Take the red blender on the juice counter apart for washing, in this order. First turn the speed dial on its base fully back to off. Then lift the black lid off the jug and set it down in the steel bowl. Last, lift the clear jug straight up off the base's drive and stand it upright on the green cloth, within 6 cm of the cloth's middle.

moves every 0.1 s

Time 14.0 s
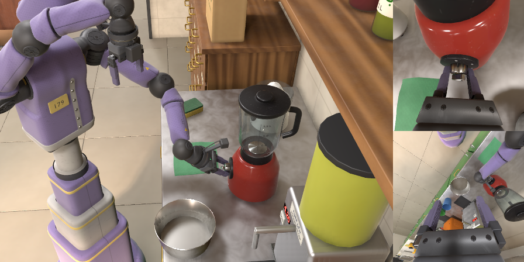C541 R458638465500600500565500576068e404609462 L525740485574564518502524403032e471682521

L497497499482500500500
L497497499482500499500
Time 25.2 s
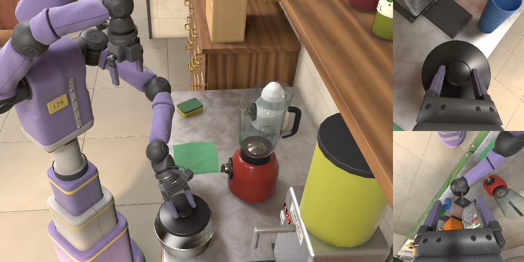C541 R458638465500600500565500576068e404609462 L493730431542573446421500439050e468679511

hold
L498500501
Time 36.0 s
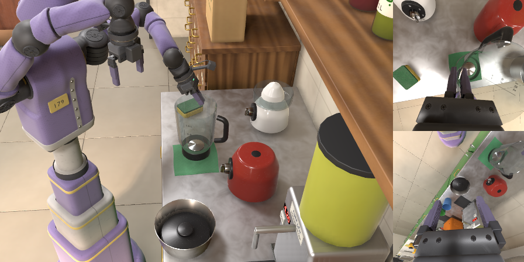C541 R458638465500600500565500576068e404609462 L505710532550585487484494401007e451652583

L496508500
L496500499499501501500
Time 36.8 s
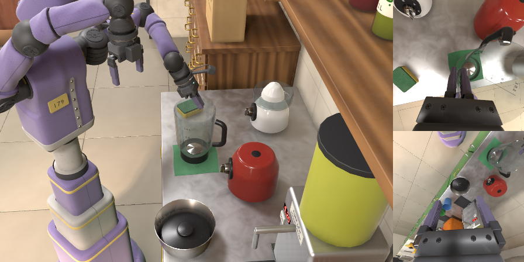C541 R458638465500600500565500576068e404609462 L504713532549586486482494402007e451652582

L496509499
L497508499
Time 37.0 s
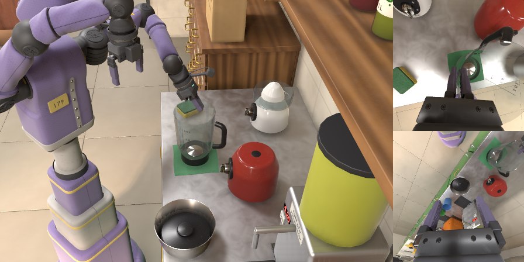C541 R458638465500600500565500576068e404609462 L504716532550585485482493402007e452652582

L497504499
hold
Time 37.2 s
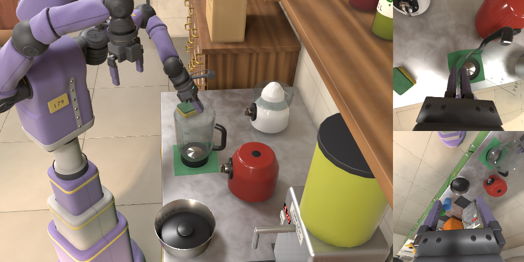C541 R458638465500600500565500576068e404609462 L504717532550585485482493402007e453653581

L497498500
hold
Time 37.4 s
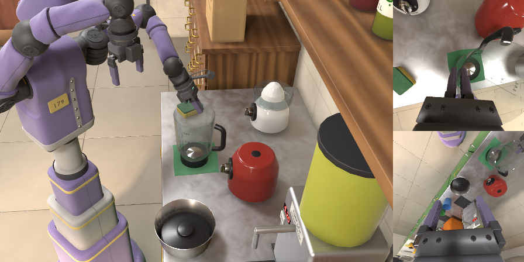C541 R458638465500600500565500576068e404609462 L504717532550585485482493402007e453653581

hold
L498499499500500500519
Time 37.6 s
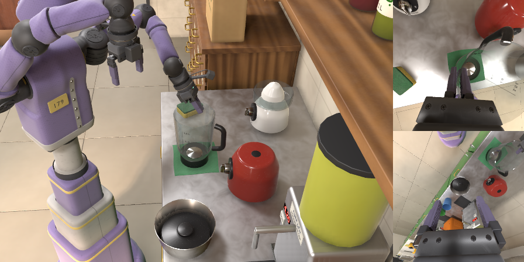C541 R458638465500600500565500576068e404609462 L504717532550585485482493402007e453653581

hold
hold
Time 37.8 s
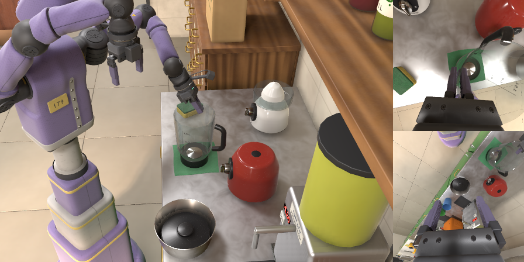C541 R457638465500600500565500576068e404609462 L504717532550586486482494402011e453653581

hold
L498500500
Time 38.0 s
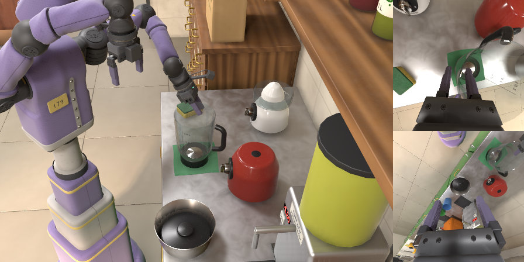C541 R457638465500600500565500576068e404609462 L504717532550585485482493402026e453653581

hold
L497494500
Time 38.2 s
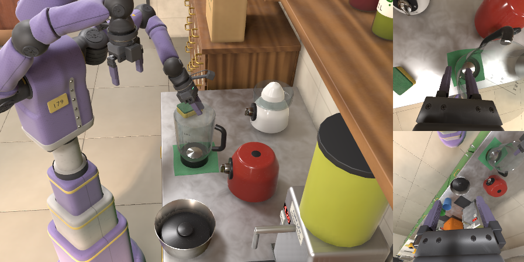C541 R458638465500600500565500576068e404609462 L504718532550585485482493402026e453653581

L495483501
L492471502500500499540
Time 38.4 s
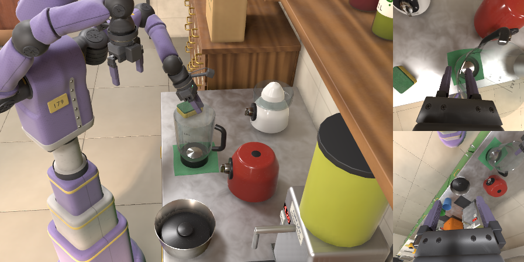C541 R458638465500600500565500576068e404609462 L504714532550585485482493402026e451652582

L489459503500500499540
L487454504500499500540e482496511
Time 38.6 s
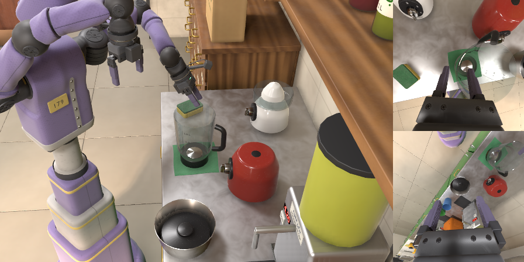C541 R458638465500600500565500576068e404609462 L501705533550585485482493402042e447649585

L485455505
L486462504
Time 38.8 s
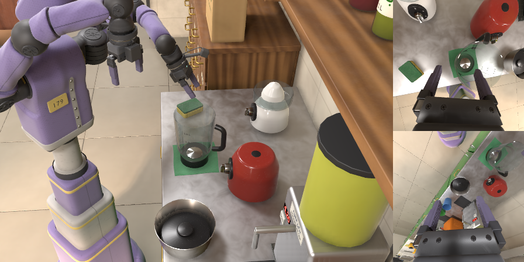C541 R457638465500600500565500576068e404609462 L498695534550585485483493402067e443649587

L489473502
L493484501
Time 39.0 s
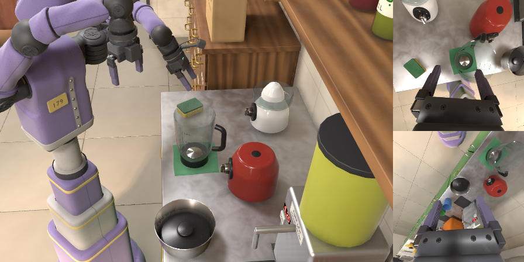C541 R457638465500600500565500576068e404609462 L496689534550585485483493402067e441648588

L496493501
hold
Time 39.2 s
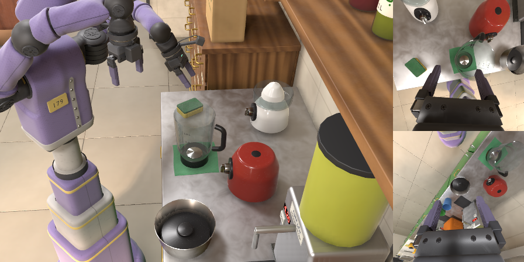C541 R457638465500600500565500576068e404609462 L495688534550585485483493402067e440648588

hold
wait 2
L499499499
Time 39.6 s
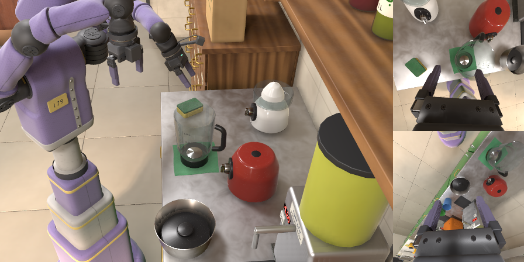C541 R457638465500600500565500576068e404609462 L495688534550585485483493402067e440648588

L500499499
hold
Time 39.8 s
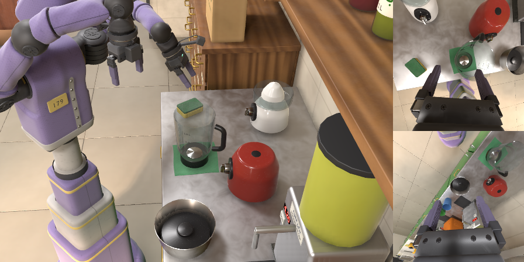C541 R457638465500600500565500576068e404609462 L496688534550585485483493402067e440648588

hold
hold
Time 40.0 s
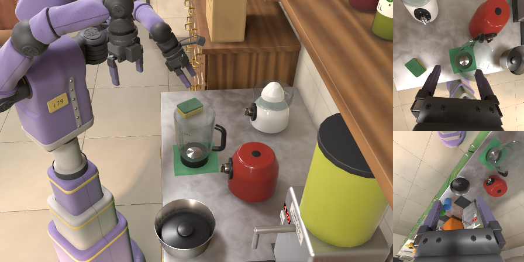C541 R458638465500600500565500576068e404609462 L496688534550585485483493402067e441648588

hold
hold
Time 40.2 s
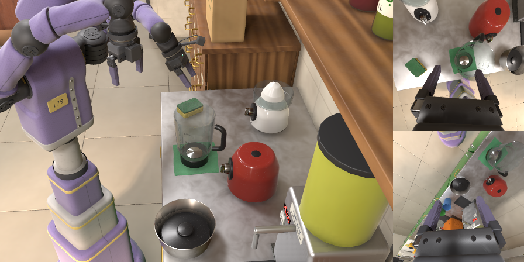C541 R457638465500600500565500576068e404609462 L496688534550585485483493402067e440648588

hold
hold
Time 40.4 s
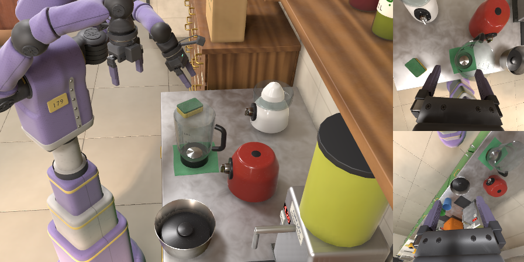C541 R457638465500600500565500576068e404609462 L496688534550585485483493402067e440648588

hold
hold
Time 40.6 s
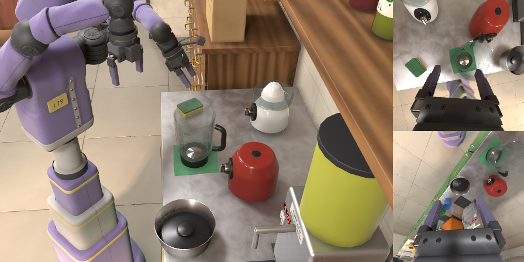C541 R457638465500600500565500576068e404609462 L496688534550585485483493402067e440648588

done
